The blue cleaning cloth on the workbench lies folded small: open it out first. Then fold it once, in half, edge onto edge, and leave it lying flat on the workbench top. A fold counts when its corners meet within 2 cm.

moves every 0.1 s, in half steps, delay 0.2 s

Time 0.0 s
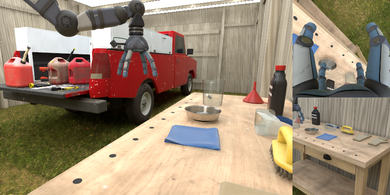C510 R492512452500600500545500589150t500414647i586500647m500586647r414500647e430467432

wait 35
Ri505500498r495500498
Ri514500493r486500493
Ri523500487r477500487
hold
Ri513500491r487500491
Ri509500493r491500493
hold
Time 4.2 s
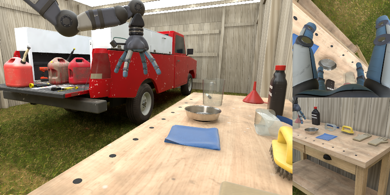C510 R492512452500600500545500589150t500414647i605500637m500586647r395500637e430467432

hold
hold
hold
hold
R504500479t500504500m500497500
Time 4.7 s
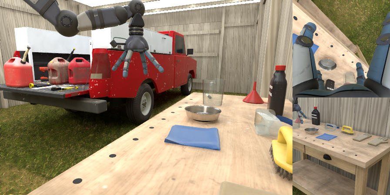C510 R492512452500600500545500589150t500414647i614500629m500586647r386500629e430467432

R509502453500498497500t500507500m500493500
R515504423500498494500t500510500m500490500
R517504406501496493500t500510500m500490500
R518504396501496493500t500509500m500490500
R518504396498498493500t500507500m500490500
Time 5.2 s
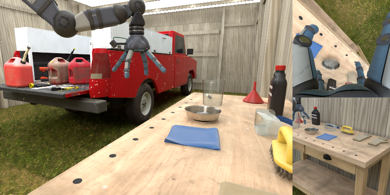C510 R494513442502600500545499590142t500421647i614500629m500579647r386500629e430469428

R521502396498498493500t500505500m500489500
R520504398498496493500t500505500m500489500
R520504398496496493500t500506500m500489500
R518504396496496493500t500507500m500489500
R521502396496498493500t500508500m500489500
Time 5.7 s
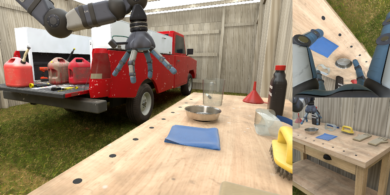C510 R499514414509600501541496591114t500433647i614500629m500563647r386500629e430470414

R520502398496498493500t500508500m500489500
R520504398496498493500t500508500m500488500
R518504396493498493500t500507500m500488500
R520502398493496493500t500507500m500489500
R520504400494496495500t500508500m500494500
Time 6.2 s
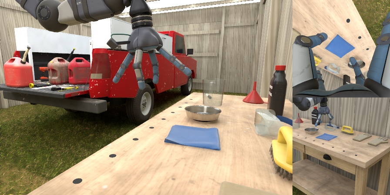C510 R505515385515599498538497592087t500444647i614500629m500547647r386500629e432466401

R516502419494498495500t500510500m500496500
R510500440t500511500
R503502470t500502499m500497499
R503500489499500499500t500508498i499500501m500486496r501500501
Rt500502500i500500499m500499500r500500499
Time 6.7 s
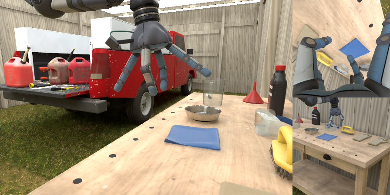C510 R509516362519598493536500593063t500458647i614500629m500537647r386500629e435459390

Rt500504501
Rt500502501
Ri504500496r496500496
Ri504500496m500502500r496500496 B500506500
Ri504500496r496500496 B500518500
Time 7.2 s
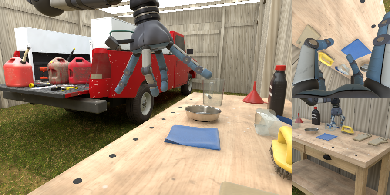C510 R510516361520598493536500593055t500463647i611500632m500534647r389500632e435458390

Ri504500496r496500496 B500533499
Ri504500496r496500496 B500546499
Ri504500496r496500496 B500555499
B500558499
B500557499
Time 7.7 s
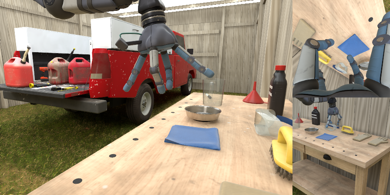C510 R515516372520598492536500593055t500464647i611500632m500536647r389500632e441459401

B500552500
Ri504500496r496500496 B500542500
B500529499
B500514499
Ri504500496r496500496
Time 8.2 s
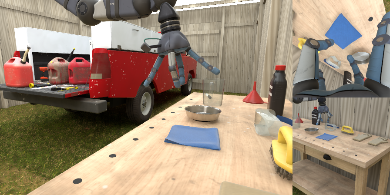C510 R529516398520598493536500593055t500464647i611500633m500536647r389500633e454458427

hold
hold
Ri504500496r496500496
hold
hold
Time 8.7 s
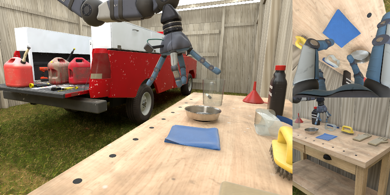C510 R530516400519598492537500593055t500464647i610500633m500536647r390500633e456458429

hold
Ri504500496r496500496
R500508500r494500494e500508500
R500520500e500520500
R500532500e500534500
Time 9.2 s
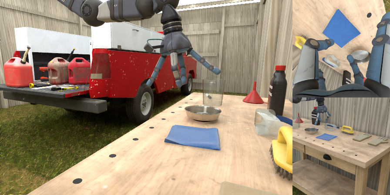C510 R530516400519598492537500593055t500464647i610500633m500536647r390500633e456458430

R500542500i504500496r496500496e500542500
R500552500e500544500
R500552500e500542500
R500544500e500540500
R500540500i504500496e500540500
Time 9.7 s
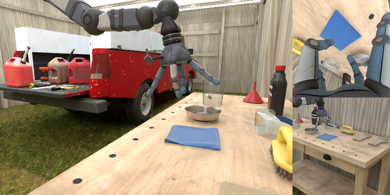C510 R530526400519598492537500593055t500464647i609500634m500536647r389500632e456467430

R500540500r496500496e500540500
R500540500e500540500
R500538500e500540500
R500538500i504500497e500540500
R500538500r496500496e500540500
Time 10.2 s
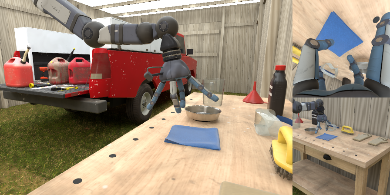C510 R530537400519598492537500593055t500464647i609500634m500536647r390500633e456478430

R500540500e500540500
R500538500i504500496e500540500
R500528500e500540500
R500516500i504500497r496500496e500528500
hold
